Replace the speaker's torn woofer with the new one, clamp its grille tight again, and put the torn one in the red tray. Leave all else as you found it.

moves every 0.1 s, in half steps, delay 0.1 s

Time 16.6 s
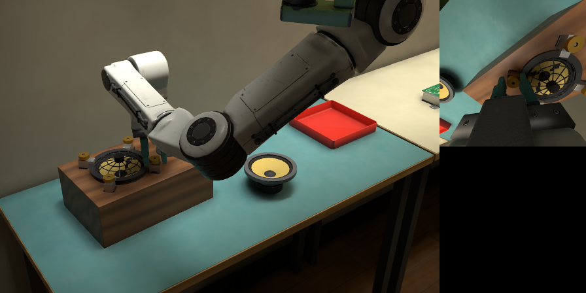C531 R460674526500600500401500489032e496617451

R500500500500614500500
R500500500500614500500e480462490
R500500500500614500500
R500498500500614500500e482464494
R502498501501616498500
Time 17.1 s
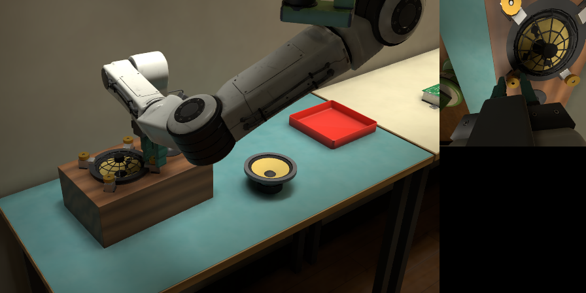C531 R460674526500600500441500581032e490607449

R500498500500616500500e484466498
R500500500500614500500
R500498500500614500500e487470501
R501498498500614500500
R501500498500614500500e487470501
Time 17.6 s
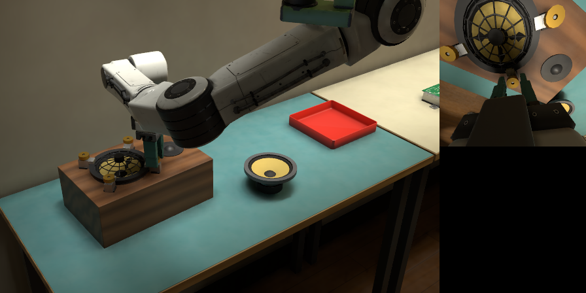C531 R460674525500600500541500591032e487599449

R502500501500616500500
R500498500500616500500
R500498500500614500500e489472505
R500498500500614500500
R500500500500616500500
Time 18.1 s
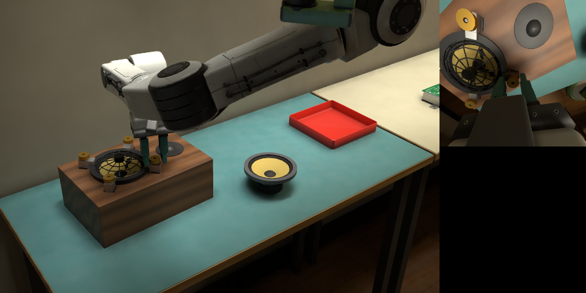C531 R460674526500600500600500509032e484592450

R500500500500614500500e493480502
R500500500500614500500
R500498500500614500500e493478502
R501500498500616500500
R500498500500616500500
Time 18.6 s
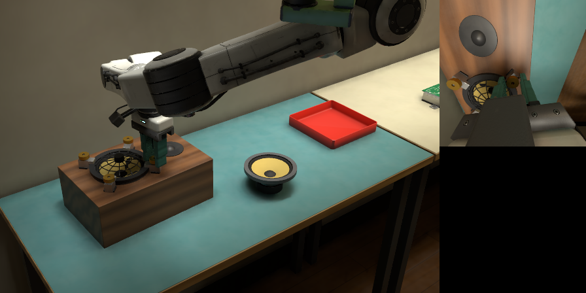C531 R460674525500600500557500418032e482587451

R502500501500614500500e494482505
R500500500500614500500
R500498500502616501500e495482504
R500498500500608500484
R500498500500572500500
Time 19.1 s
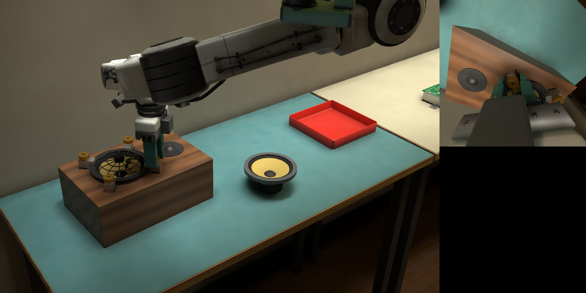C531 R460674526500600500458500409032e480583452

R500500500500532500500
hold
R500500500500494500500
R500500500500454500500
R500500500500410500500e504508495
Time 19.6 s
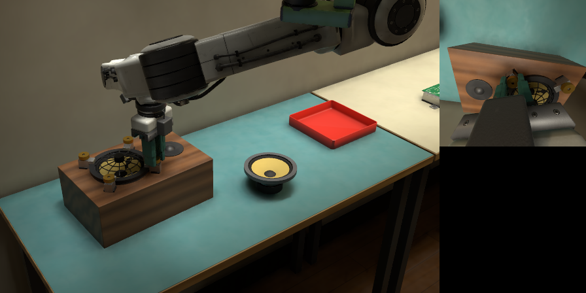C531 R460674525500600500457500410023e481584452

R500500500500388500500
R500500500500386500490e505512494
R500500500500386500500
R500500500500384500500e505516496
R500500500500384500500
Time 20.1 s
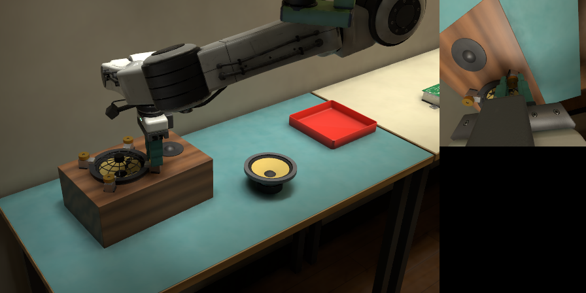C531 R460674526500600500556500417023e482587451

R500500500500386500500e505514496
R500500500500386500500
R500500500500384500500
R500500500500384500500e508520496
R500500500500384500500
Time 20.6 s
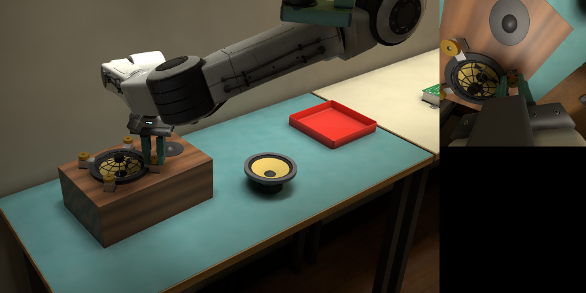C531 R460674526500600500600500508023e484592450

R500500500500386500500e508520496
R500500500500386500500
R500500500500384500500e511524495
R500500500500384500500
R502500501500386500500e511526498
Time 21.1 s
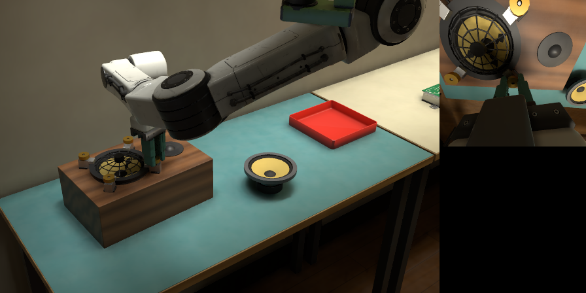C531 R460674526500600500542500591023e486599449

R502500501500386500500
R502500501500386500500e514530498
R501500498500384500500
R500500500500384500500e514528501
R502500501500386500500
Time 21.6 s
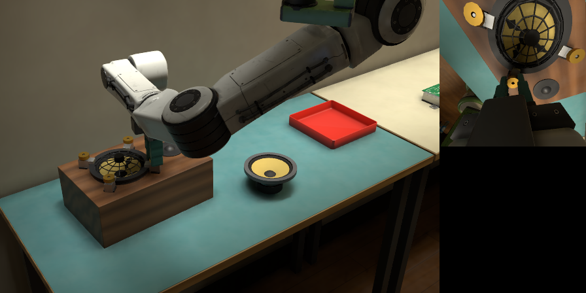C531 R460674526500600500441500581023e490607449

R502500501500386500500e516532502
R502500501500384500500
R500500500500384500500e519536504
R500500500500392500510
R500500500500428500509
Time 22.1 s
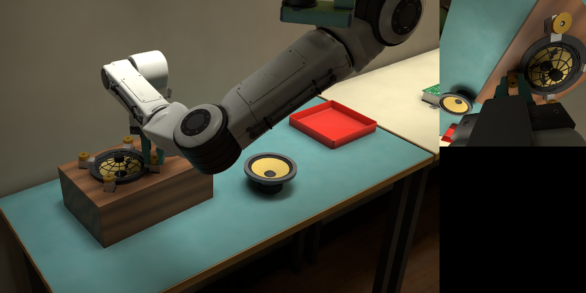C531 R460674525500600500400500491023e495616450

R502500501500468500500
hold
hold
R500498500500500500500
hold
hold
R500500500
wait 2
R500500500502548501500e490480493
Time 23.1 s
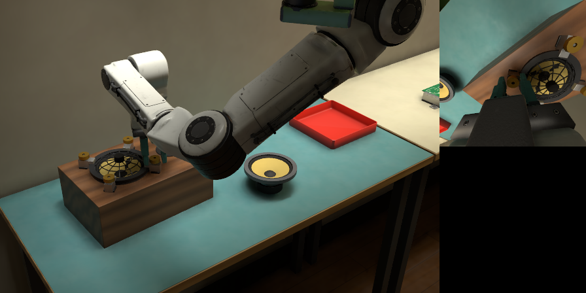C531 R460674526500600500403500476032e496618451

R500500500502594501500
R501498498500614500500e479460492
R503500500498616499500
R500498500500616500500e481462496
R500500500500614500500
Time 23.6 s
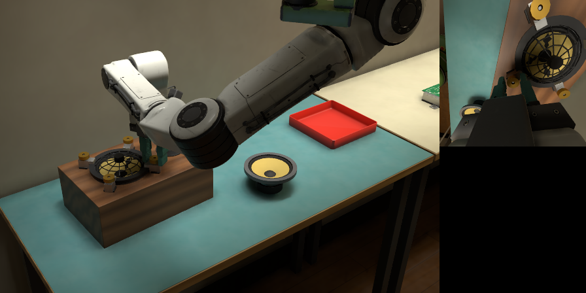C531 R460674526500600500419500559032e491608449

R500498500500614500500e482466497
R502500501500616500500
R500498500500616500500e486468499
R500498500500616500500
R500498500500616500500e487470501
